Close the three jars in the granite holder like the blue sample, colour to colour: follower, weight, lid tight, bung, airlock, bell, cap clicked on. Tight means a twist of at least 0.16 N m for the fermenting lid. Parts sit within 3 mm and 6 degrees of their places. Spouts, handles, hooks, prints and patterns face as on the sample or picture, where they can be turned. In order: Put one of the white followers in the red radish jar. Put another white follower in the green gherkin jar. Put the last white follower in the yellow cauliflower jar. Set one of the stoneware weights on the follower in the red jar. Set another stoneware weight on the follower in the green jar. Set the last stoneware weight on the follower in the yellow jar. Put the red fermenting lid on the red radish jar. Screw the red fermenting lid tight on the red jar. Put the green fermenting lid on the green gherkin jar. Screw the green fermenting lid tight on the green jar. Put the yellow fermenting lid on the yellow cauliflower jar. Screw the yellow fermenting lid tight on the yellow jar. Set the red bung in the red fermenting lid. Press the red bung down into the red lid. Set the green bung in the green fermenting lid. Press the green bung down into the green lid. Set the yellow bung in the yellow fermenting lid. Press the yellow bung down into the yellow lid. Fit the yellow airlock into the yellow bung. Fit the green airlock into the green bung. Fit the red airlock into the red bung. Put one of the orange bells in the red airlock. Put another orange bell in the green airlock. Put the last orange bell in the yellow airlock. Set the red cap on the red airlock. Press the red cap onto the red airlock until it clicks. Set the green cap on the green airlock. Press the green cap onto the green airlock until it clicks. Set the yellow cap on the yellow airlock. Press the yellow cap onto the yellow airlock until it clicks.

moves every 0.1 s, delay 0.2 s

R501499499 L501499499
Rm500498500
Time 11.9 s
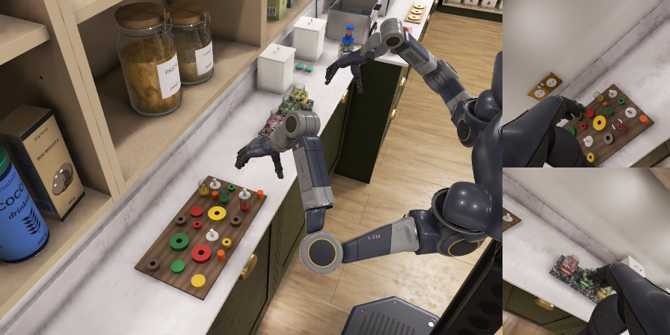C543 R578684553500600500414500551096t515488623i521606624m504606625r487607622l472604602e663678557 L507696462500600500586500449096t515512623i521394624m504394625r487393622l472396602e538688383

Ri498500500m500481499r500489501l500498501
Ri496500500m500456485r500458494l502476507
Ri495500500m502445462r502437467l506446496
Rm502460457r503451448l507440468
Ri498500500m502484470l505463455
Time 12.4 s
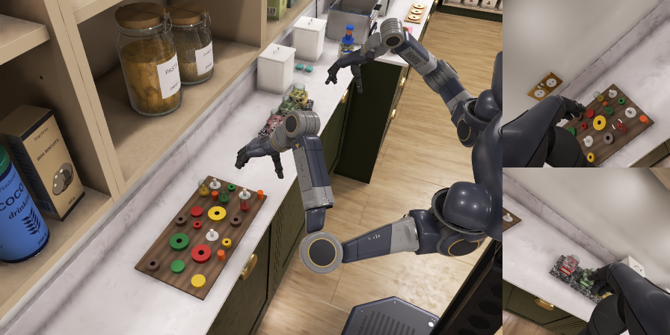C543 R578684553500600500414500551080t515488623i517606624m504560608r488561613l474575609e662678557 L507696462500600500586500449096t515512623i521394624m504394625r487393622l472396602e538688384

Rm501496487l501490465
Rm500499494l500500486
Rt500501500i500499500m500500496r500500495l500501494
R500501495t500509501i500491501m500500497 L502500495
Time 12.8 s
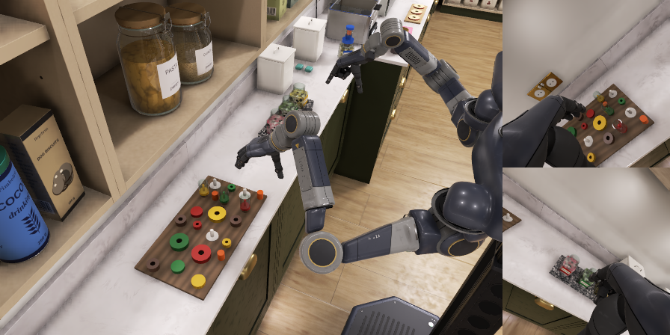C543 R578684553500600500414500551071t515488623i515605624m506543577r490540571l478538563e663678557 L507696462500600500586500449096t515512623i521394624m504394625r487393622l472396602e538688384

R499504489t500514501i500488501 L504500489
R497508478500499500500t500515501i500485501 L507499477
R495512466501497500500t500513500i500486500 L511499464
R493515456501497500500t500513500i500487500 L513500454
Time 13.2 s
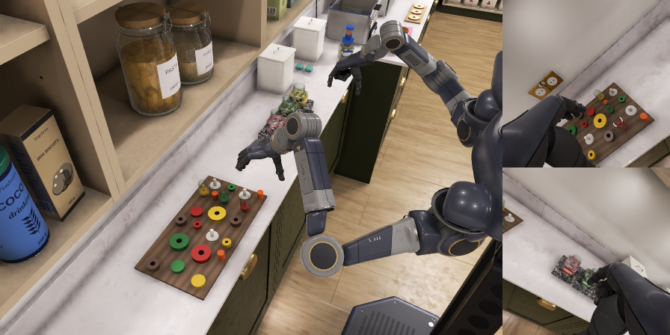C543 R577686548500600500413500550051t515501624i515592625m506543574r490540566l479539560e661679557 L508696457500600500586500449096t515512623i521394624m504394625r487393622l472396602e539690379

R491518451500497500500t500513500i500488500e480503498 L514500448e514509460
R491519450500497500500t500512500i500488500e477501497 L515499447e519501450
R491519450500497500500t500510500i500488500e473502495 L516499447e524495447
R492518452499497500500t500509500i500494500e471502493 L516500448e528499451
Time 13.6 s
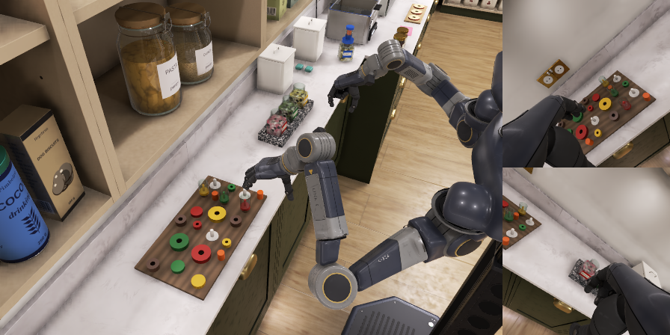C543 R573694528500600501411500546027t515517624i515575625m506543574r490540566l479539560e653681556 L514696435500600500586500449096t515512623i521394624m504394625r487393622l472396602e546693361

R493516456499497500500t500508500i500496500e471502492 L516500449e533500454
R495513466500498500500t500503500i499497500e476501492 L515499449e537501457
R497509478500498500500t500500499i500499500 L515499448e540505462
R499504489t500511497i501487497m500500498r500500498l500500499 L516499448e544504465
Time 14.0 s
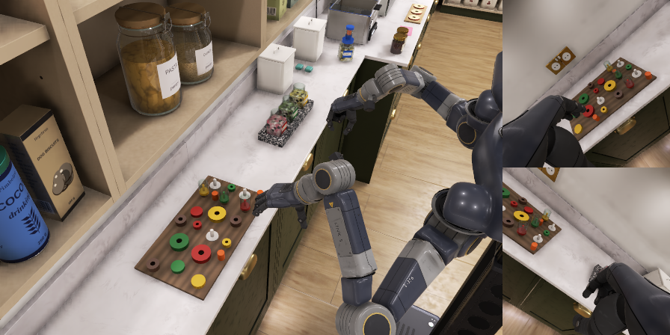C543 R570701509500600500409500542014t515526625i515568625m506543574r490540566l479539560e640681553 L520696412500600500586500449096t515512623i521394624m504394625r487393622l472396602e561693339

Rt500501500i500499500m500501500r500501500l501500500 L516499449e544506471
Rt501510498i501490497m500500499r500500499l500500499 L516499449e541512480
Rt500496501i499505501m500500501r500500501l500500501 L516499449e538515486
L515499451e531518493
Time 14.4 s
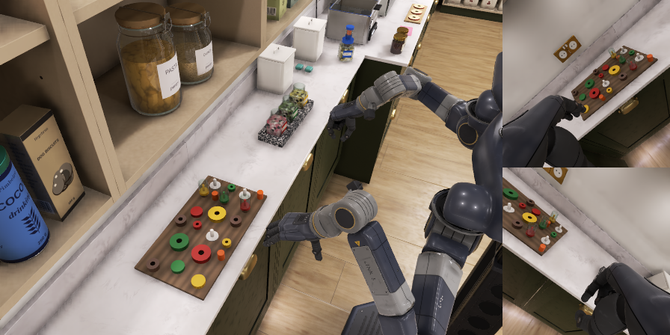C543 R569702506500600500409500541006t515531623i516562624m506544573r490540566l479539559e638681552 L527696388500600500586500449096t515512623i521394624m504394625r487393622l472396602e580697327

R501500500 L514500454e525517497
L511500464e520510497
L508500478
L505499489
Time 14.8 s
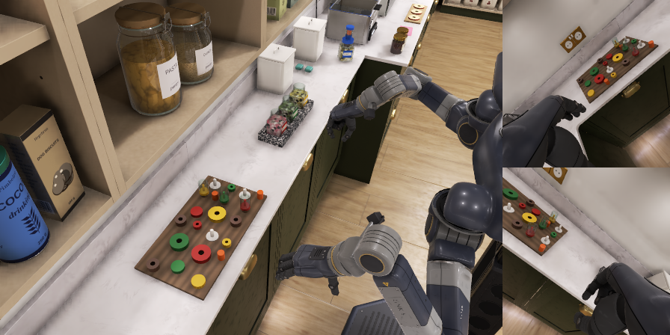C543 R569703506500600500409500541011t515528624i515565625m506544574r490540566l479539560e638682552 L533696369500600500586500449096t515512623i521394624m504394625r487393622l472396602e593704324

hold
L501499500
hold
hold
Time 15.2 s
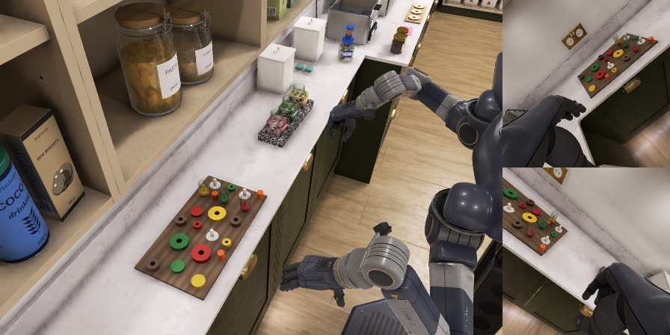C543 R569702506500600500409500541011t515528624i515566625m506544574r490540566l479539560e638681552 L533696366500600500586500449096t515512623i521394624m504394625r487393622l472396602e595705324

hold
R502499500
R503499500 L503498501
hold
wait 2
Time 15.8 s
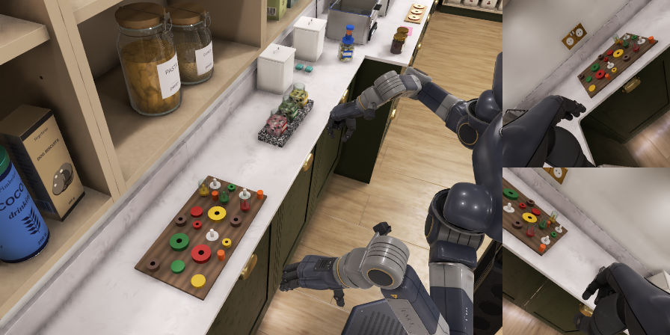C543 R569702506500600500409500541011t515528624i515566625m506544574r490540566l479539560e638681552 L534696366500600500586500449096t515512623i521394624m504394625r487393622l472396602e595704324

B503502501
B510508502
B520515504
B530522506
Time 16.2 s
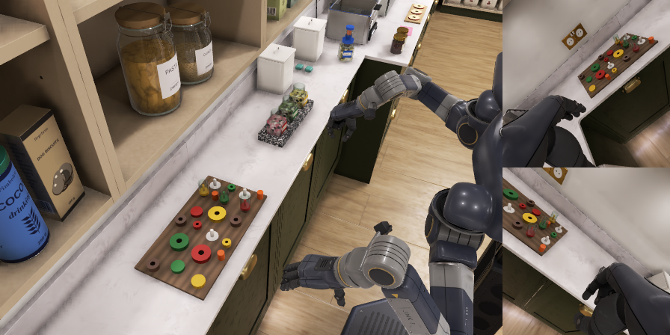C543 R567702505500600500409500541012t515528624i515566625m506544574r490540566l479539560e636681552 L532695365500600500586500450096t515512623i521394624m504394625r487393622l472396602e593704323

R495501499 B538529508
B544534509
B548536510
B549537510
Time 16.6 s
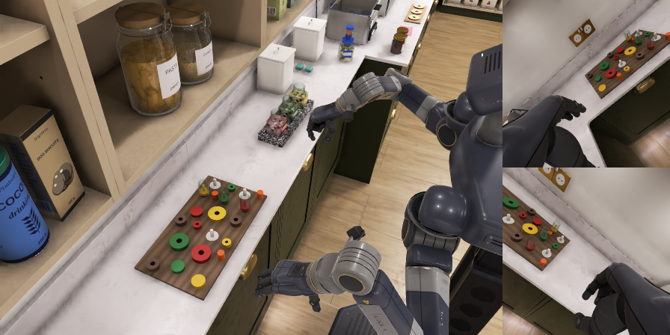C543 R545702501500600500408500539012t515528624i515566625m506544574r490540566l479539560e613682549 L513696360500600500588500452096t515512623i521394624m504394625r487393622l472396602e575704319

B548537510
B546535509
B541531508
B535526507
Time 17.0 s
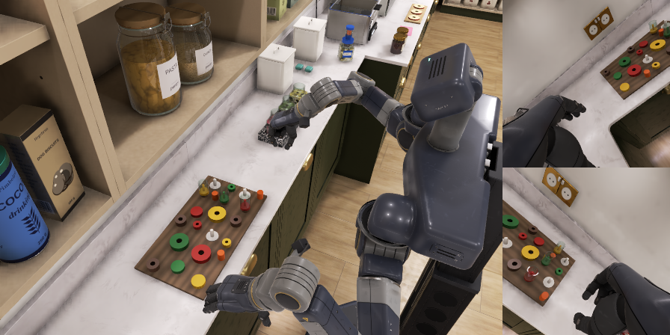C543 R516702494500600500407500536012t515528624i515566625m506544574r490540566l479539560e582681544 L488696352500600500589500454096t515512623i521394624m504394625r487393622l472396602e551704314

B527520506
B518514504
B508506502
hold
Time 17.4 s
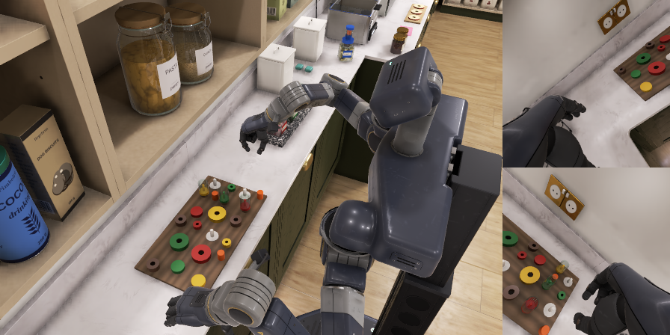C543 R498702489501600500406500534012t515528624i515566625m506544574r490540566l479539560e565681541 L473696347501600500590499456096t515512623i521394624m504394625r487393622l472396602e538704310

hold
L502499501
hold
hold
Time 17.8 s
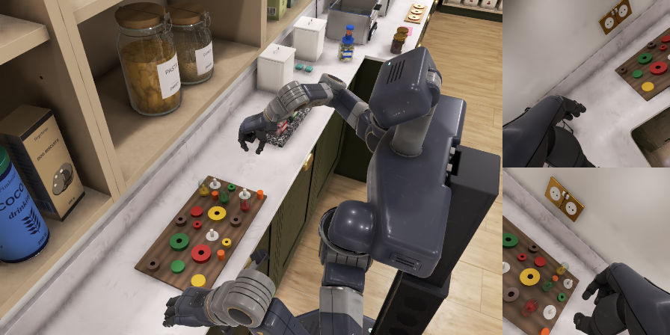C543 R500702490500600500406500534012t515528624i515566625m506544574r490540566l479539560e564681541 L475695347500600500590500456096t515512623i521394624m504394625r487393622l472396602e538704310

hold
hold
hold
hold
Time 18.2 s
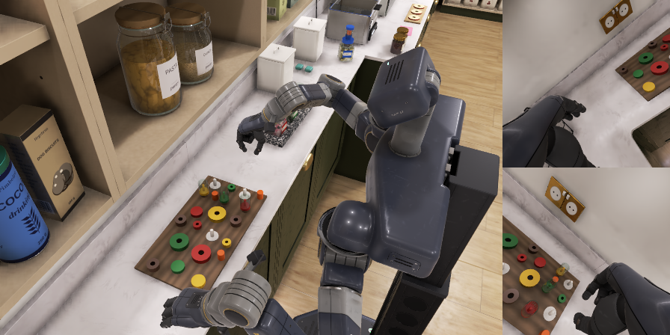C543 R498702489500600500406500534012t515528624i515566625m506544574r490540566l479539560e564681541 L473696347500600500590500456096t515512623i521394624m504394625r487393622l472396602e538704310

R501493501t500498500i500502500e502490502
R500489500e503481503
R499498501e504488502
R497513503e504504501
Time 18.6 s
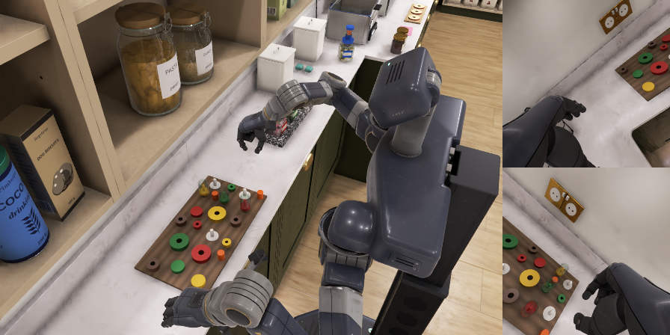C543 R499700489500600500406500534013t515527624i515567625m506544574r490540566l479539560e564677541 L474696347500600500590500456096t515512623i521394624m504394625r487393622l472396602e538704310

R496531504t501508499i501493499m500500499r500500499l500500499e505520502
R494546505t500501500i500499500m499500500r499500500e508528502
R494552505t501510498i501490498m500500499r500500499e510529501
R495552504t499497501i499503501m500500501r500500501e510526500
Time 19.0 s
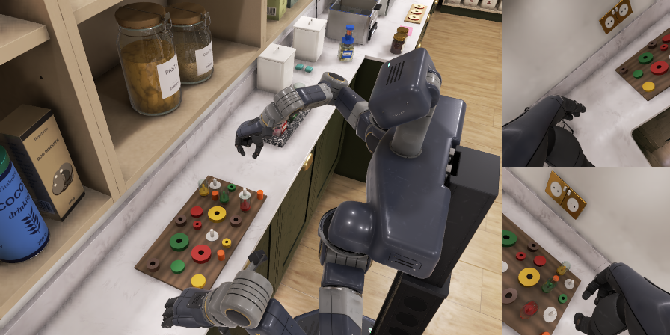C543 R496713491500600500406500534008t516530624i516564625m506544574r490540566l478539559e567684542 L474696347500600500590500456096t515512623i521394624m504394625r487393622l472396602e537704310

R496549503i499503501r500500501
R498542502
R499530501
R500518500
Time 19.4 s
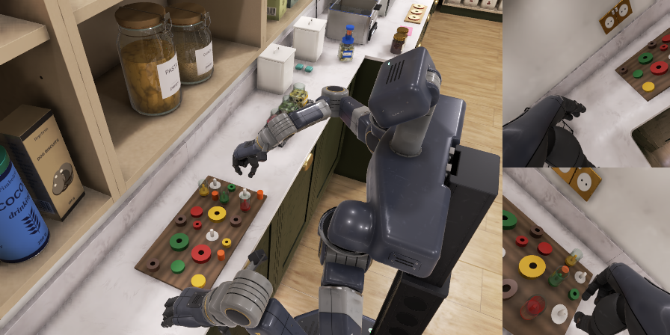C543 R494734492500600500406500534011t515528624i515565625m506544575r490540567l478539559e571695541 L474696347500600500590500456096t515512623i521394624m504394625r487393622l472396602e538704310

R501508500r500500499
hold
hold
hold
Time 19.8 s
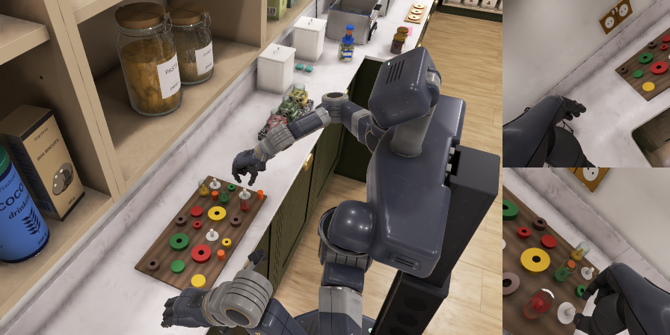C543 R493740492500600500406500534012t515527624i515565626m506544575r490540566l478539559e572698541 L474696347500600500590500456096t515512623i521394624m504394625r487393622l472396602e538704310

R502504501
R502511502e503503500
R501517502e504506499
R501521501e504509498
R501518501
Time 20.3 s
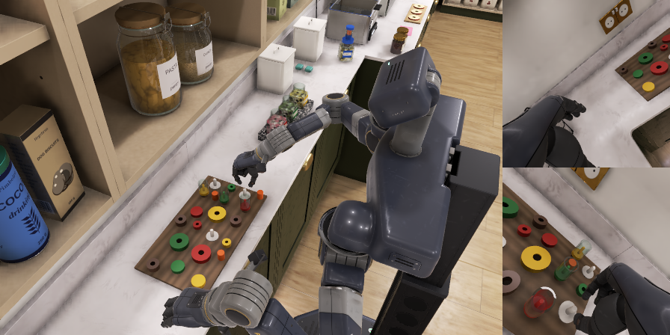C543 R493743492500600500406500534012t515527624i515565626m506544575r490540566l478539559e573700541 L474696347500600500590500456096t515512623i521394624m504394625r487393622l472396602e538704310

R501511501t500505500i500495500
R501505500t500506500
Ri500494500
Rt500505500i501494500
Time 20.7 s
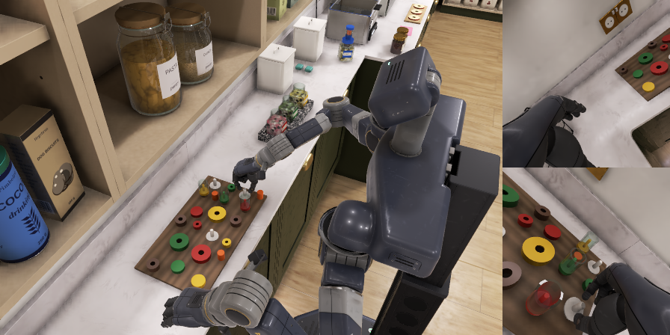C543 R493750493500600500406500534009t515530625i515563626m506544575r490540566l478539559e574703540 L474696347500600500590500456096t515512623i521394624m504394625r487393622l472396602e538704310

Rt500505500i501494500
Rt500505500
R501499500500501500500t501504498i501495498m500500499
Rt501508497i501491497m500500497r500501498l501500498
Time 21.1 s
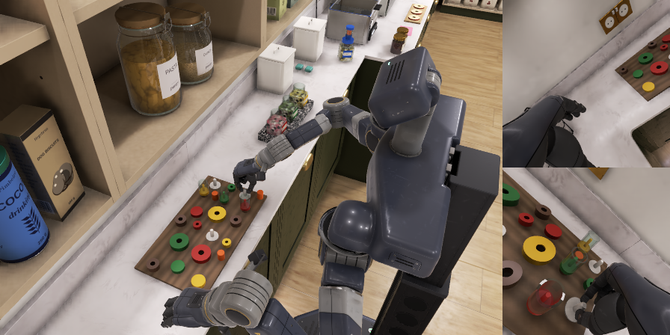C543 R493750493500600500406500534001t515534625i516558626m506544575r490540566l478539559e574703540 L474696347500600500590500456096t515512623i521394624m504394625r487393622l472396602e538704310

Rt501512496i502488495r500500497
Rm500500497r500500497l501501497
Rt501512496i502488496m500500497r500500497
R502499501m500500497r500500497l501500498
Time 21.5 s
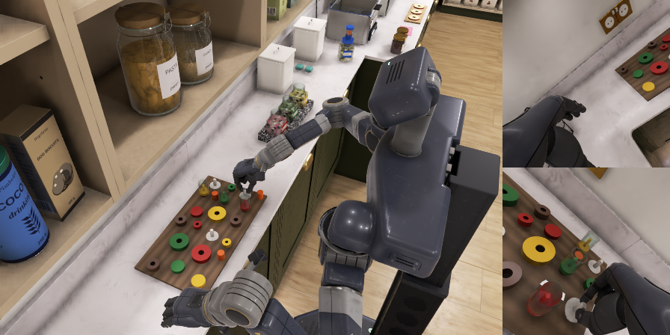C543 R493750493500600500406500535000t515535624i516556625m506544572r490540563l479539557e574703540 L474696347500600500590500456096t515512623i521394624m504394625r487393622l472396602e538704310

R502494501m500500497r500500497l500500498
R502487502
R508480509500501500500m500500497r500501497l500500498
R516476519500503500500e519486511
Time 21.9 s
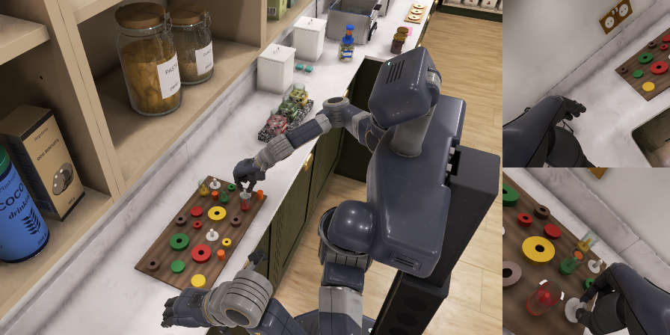C543 R493748493500600500406500535000t515535624i516557626m506544568r490540560l479540554e574702540 L474696347500600500590500456096t515512623i521394624m504394625r487393622l472396602e538704310

R523478531500505500500m500500497r500501498l500501498e531487512
R528482538500506500500e542491511
R530484541500506500500m500500497r500501498e547492508
R529483541500507500500e547492505
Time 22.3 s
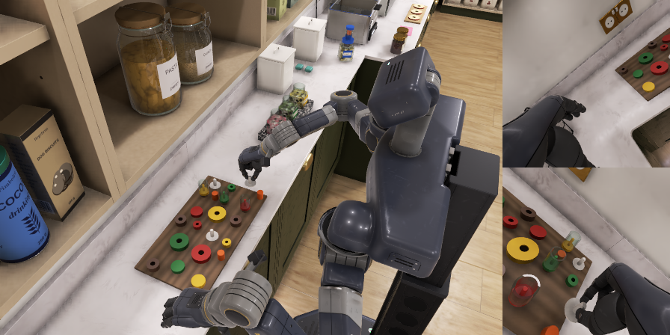C543 R501739503500600500409500540000t515535624i516557626m506544565r490541558l478541552e587697545 L474696347500600500590500456096t515512623i521394624m504394625r487393622l472396602e538704310

R527484541500507500500e544492501
R524484543500507500500t502512497m500501499r499501499l500501499e540492498
R521483545500506500500e535491496
R519483546500506500500e529491495
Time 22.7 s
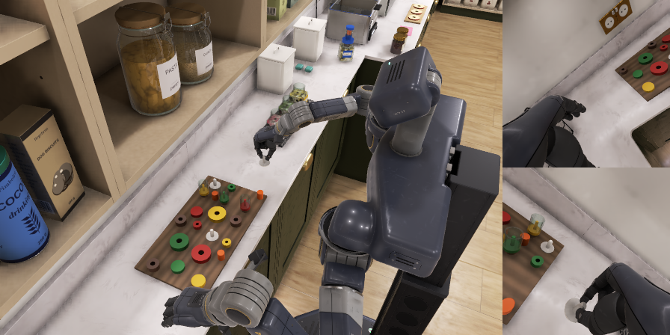C543 R513732522500600500413500550000t515535624i516557626m506544563r490542556l478541552e607693545 L474696347500600500590500456096t515512623i521394624m504394625r487393622l472396602e538704310

R516484547500507500500e525491496
R513484548500507500500
R509484548500506500500
R507484548500506500500
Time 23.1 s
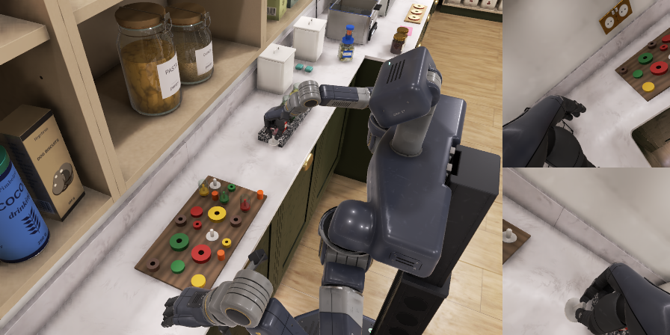C543 R521724542500600500419500558001t515535625i516557626m506545562r490542556l478542551e619690544 L474696347500600500590500456096t515512623i521394624m504394625r487393622l472396602e537704310

R506485549501507500500e502491501
R506485549501507500500e499489502
R505487545500506500500e494490503
R504490538500505500500e493493503
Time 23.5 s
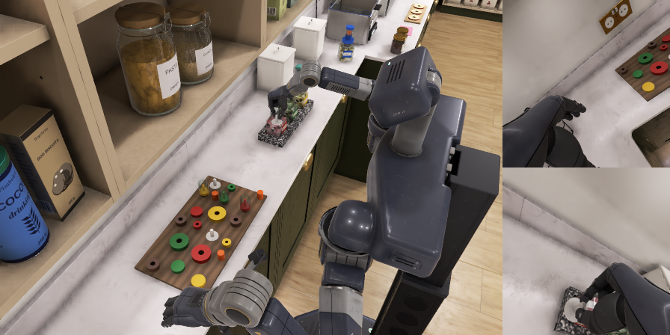C543 R524717567500600500426500567001t515535625i516557626m506545562r490542556l478542551e620686544 L474696347500600500590500456096t515512623i521394624m504394625r487393622l472396602e537704310

R503499523e497500501
R502507510501501500500e498505500
R501507502e499502500
hold
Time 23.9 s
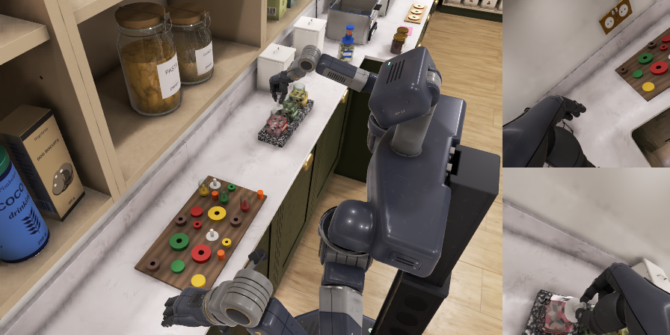C543 R525716579500600499429500570001t515535625i516557626m506545562r490542556l478542551e618685544 L474696347500600500590500456096t515512623i521394624m504394625r487393622l472396602e537704310

hold
hold
hold
hold
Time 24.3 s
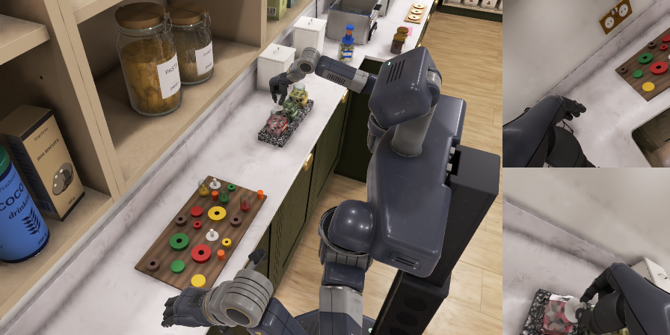C543 R525717579500600500429500570001t515535625i516557626m506545562r490542556l478542551e618685544 L474696347500600500590500456096t515512623i521394624m504394625r487393622l472396602e538704310

hold
hold
R500499499
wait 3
R501504501
R500508501
R500510501
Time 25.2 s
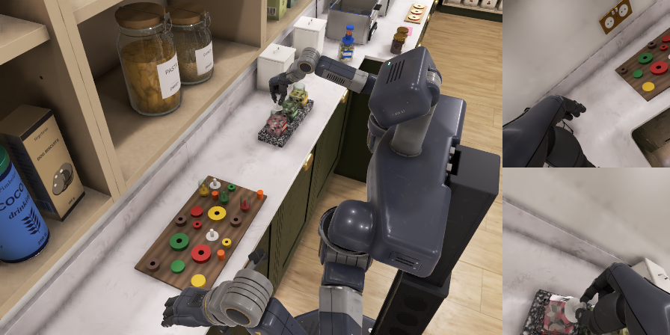C543 R524717579500600500429500570001t515535625i516557626m506545562r490542556l478542551e618686544 L474696347500600500590500456096t515512623i521394624m504394625r487393622l472396602e537704310

R500510500
R501512500
R501514499
R501514499
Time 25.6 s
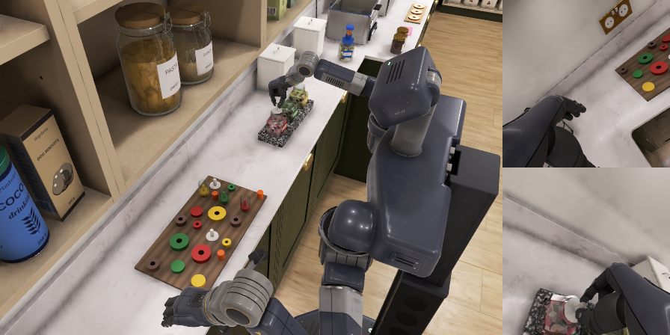C543 R524723579500600500429500570001t515535625i516557626m506545562r490542556l478542551e618689544 L474696347500600500590500456096t515512623i521394624m504394625r487393622l472396602e537704310

R501512499
R501507500
Rt502509497i502491497
Rt501503499i501497499
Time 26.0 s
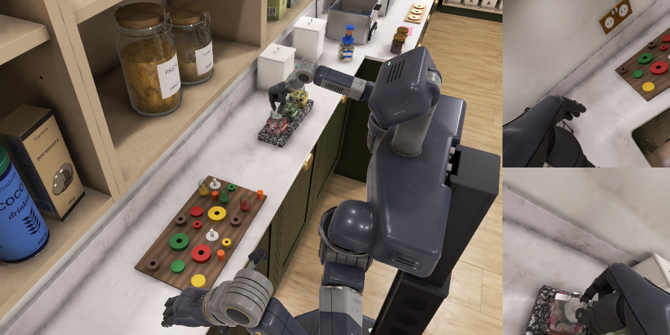C543 R524728579500600500429500570001t515535625i516557626m506545562r490542556l478542551e618692543 L474696347500600500590500456096t515512623i521394624m504394625r487393622l472396602e537704310

Rt500499500i500501500
Rt500498500i499502500
Rt500497500i499503500
Rt500496500i499504500
